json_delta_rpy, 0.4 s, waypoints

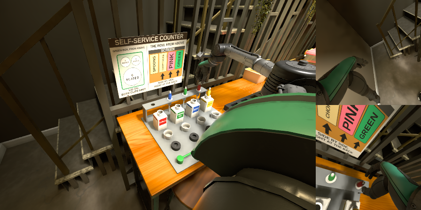R 404 -757 173, 0 1 -100, 85 -53 -1, 30, tips 15 24 125, 24 69 125, 7 69 125, -10 40 66, -21 39 60. L 325 375 537, 0 0 -100, -100 0 0, 96, tips 15 12 123, 21 -106 124, 4 -106 125, -13 -107 122, -28 -104 102. Base. Head -45 36. Camera 66 -62 525, 57 -57 -59, -71 -71 1

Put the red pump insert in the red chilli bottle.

{"right": {"position": {"x": 0.5, "y": -0.1, "z": -23.3}, "rotation": {"roll": -0.4, "pitch": -0.3, "yaw": 0.0}, "thumb": {"thumb_x": 0.2, "thumb_y": -0.2, "thumb_z": 0.0}, "index": {"index_x": 0.5, "index_y": 0.1, "index_z": 0.0}, "middle": {"middle_x": 0.0, "middle_y": -0.2, "middle_z": 0.5}, "ring": {"ring_x": -0.1, "ring_y": 0.2, "ring_z": 0.0}, "little": {"little_x": -0.5, "little_y": -0.1, "little_z": -0.7}}, "left": {"position": {"x": 0.5, "y": -0.3, "z": -0.4}}}
